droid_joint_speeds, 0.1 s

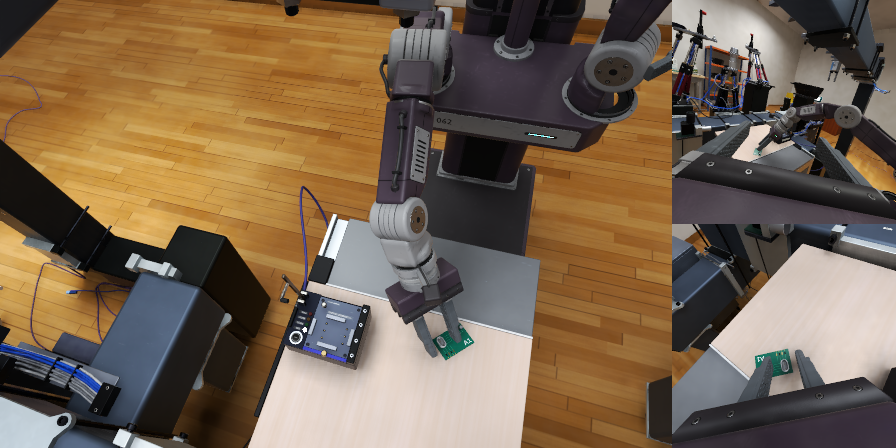R joints -7 53 63 32 41 -60, 644 -22 24, 37 40 -84, 73 -68 0, 39. L joints 75 -3 133 66 111 44, 301 222 314, 69 -72 -7, -73 -69 -1, 110. Torso joints 475. Camera 861 -52 798, -44 -25 -86, -30 95 -12

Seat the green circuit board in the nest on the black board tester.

[0.01, 0.00, 0.00, -0.01, 0.01, 0.00, 0.93, 0.00, 0.00, 0.00, 0.00, 0.00, 0.00, 0.00, 0.000]
